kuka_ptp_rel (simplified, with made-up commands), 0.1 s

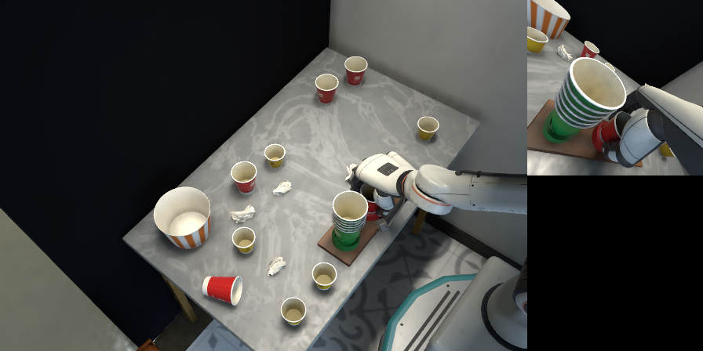R joints -10 -21 144 -55 32 51, 480 9 63, 6 -11 -99, 97 -25 8, 46, tips 21 31 176, 34 97 178, 9 99 178, -14 57 92, -30 56 83. Torso joints 234. Base. Camera 178 628 1152, 42 -38 -82, -74 -67 -7

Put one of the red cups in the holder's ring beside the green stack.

GRIP(46.6)
SET_thumb({thumb_x 0.1, thumb_y -2.2, thumb_z 0.3})
